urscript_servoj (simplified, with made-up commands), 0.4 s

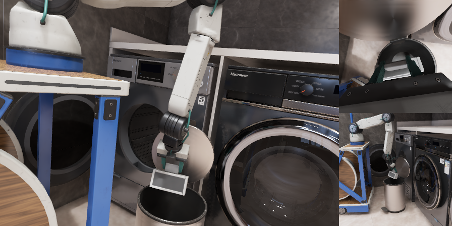R joints 21 71 121 -45 -37 -15, 673 -97 501, 40 30 -87, 59 -81 -1, 54. Camera 84 -670 859, 67 72 -17, 74 -66 13
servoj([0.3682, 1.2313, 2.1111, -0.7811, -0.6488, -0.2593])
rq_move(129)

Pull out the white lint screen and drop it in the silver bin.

servoj([0.4155, 1.2431, 2.0683, -0.8538, -0.6229, -0.2478])
rq_move(152)
